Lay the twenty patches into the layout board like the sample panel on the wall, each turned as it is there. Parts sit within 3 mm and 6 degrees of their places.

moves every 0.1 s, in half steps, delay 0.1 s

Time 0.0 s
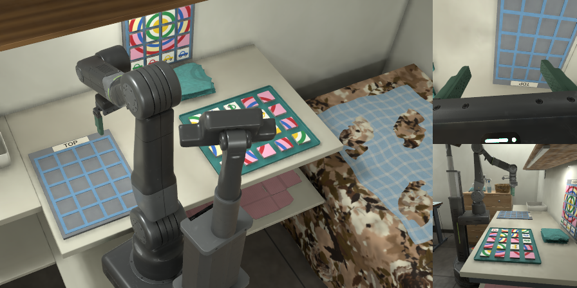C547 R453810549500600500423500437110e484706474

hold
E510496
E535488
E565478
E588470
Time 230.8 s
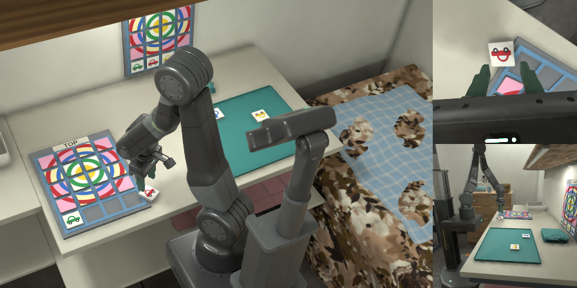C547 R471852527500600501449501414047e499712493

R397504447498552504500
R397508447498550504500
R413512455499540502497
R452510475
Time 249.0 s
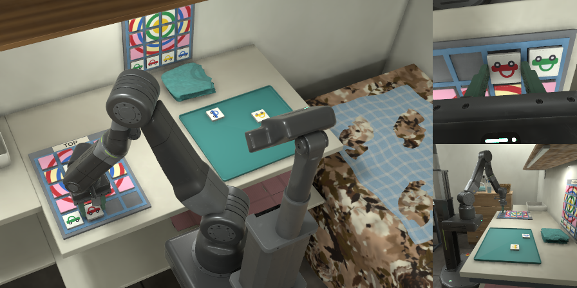C547 R436863508500600500412500453050e473723485

R501510498
R503510499
R502506501
R502504501
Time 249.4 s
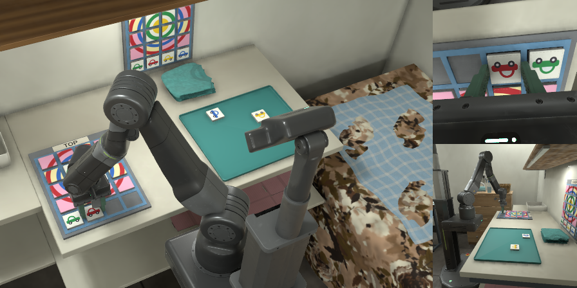C547 R436865508500600500412500453050e472724485

hold
hold
R502494501
R502486501498500499500
R504480500493500497500
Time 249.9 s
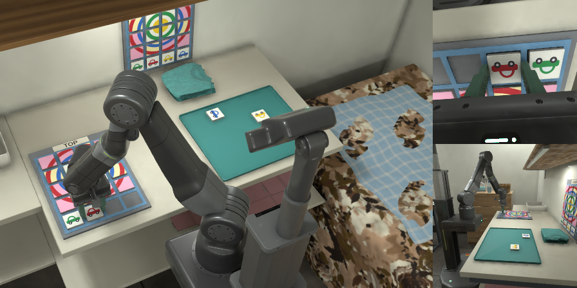C547 R436865508500600500412500453050e472724485

R503482499489500495500
R503490499491500496500
hold
R503498499
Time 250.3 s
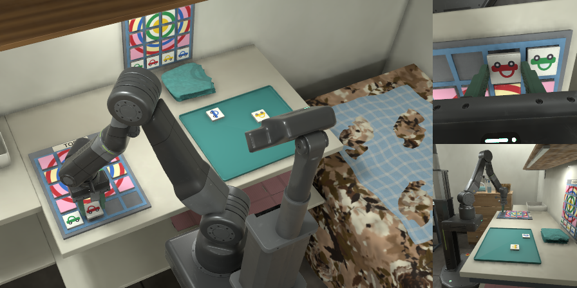C547 R436861508503600494412500453050e474723487

hold
hold
R502504501
R502510501
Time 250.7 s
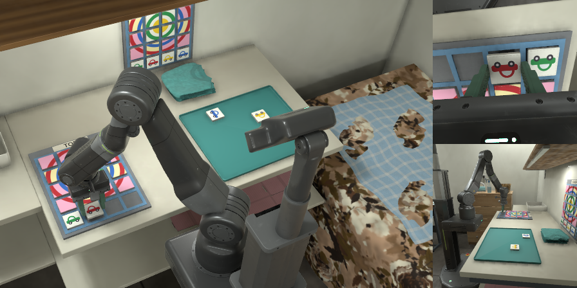C547 R436861508504600494412500453050e474723487

R503514499
R503514499
R503510499
R502506501
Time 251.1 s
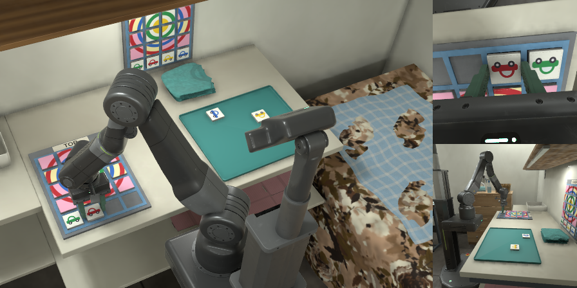C547 R436864508504600494412500453050e472724487

R502502501
hold
hold
R502500501500500500503
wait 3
